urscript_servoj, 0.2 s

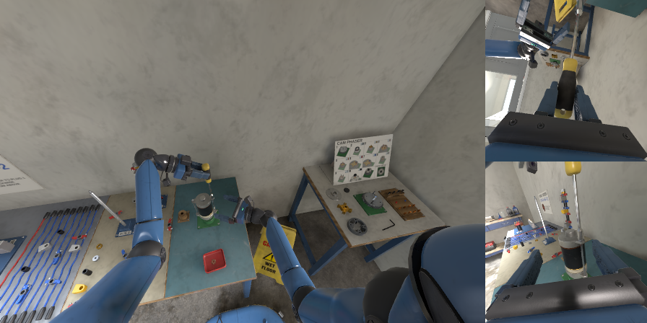R joints -4 2 81 89 -56 85, 552 2 218, 49 86 -9, 87 -50 0, 94. L joints 2 34 85 61 -105 -65, 617 48 397, 3 -85 -53, 100 4 -1, 32. Torso joints 790. Base. Camera 110 -15 939, 70 -13 -70, -19 -98 0
servoj([-0.0683, 0.0407, 1.4093, 1.5481, -0.9778, 1.4811]) # right
rq_move(0) # right
servoj([0.0408, 0.5984, 1.4752, 1.0712, -1.8311, -1.1266]) # left
rq_move(167) # left
set_torso([0.790])
set_base([0.000, 0.000, 0.0000])

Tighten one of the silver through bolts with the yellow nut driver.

servoj([-0.0686, 0.0428, 1.4071, 1.5477, -0.9779, 1.4817]) # right
servoj([0.0395, 0.6077, 1.4526, 1.0700, -1.8462, -1.1551]) # left
rq_move(255) # left
